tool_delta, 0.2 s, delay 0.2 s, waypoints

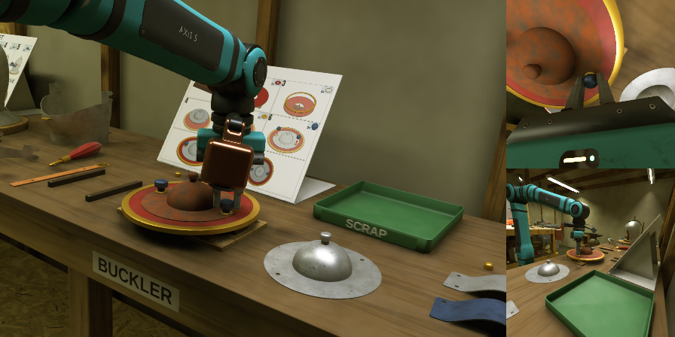R -24 284 768, 0 100 0, 100 0 8, 23. Camera 342, 2 28 96, 100 -7 0

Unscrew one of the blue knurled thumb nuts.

R500500500500500383477
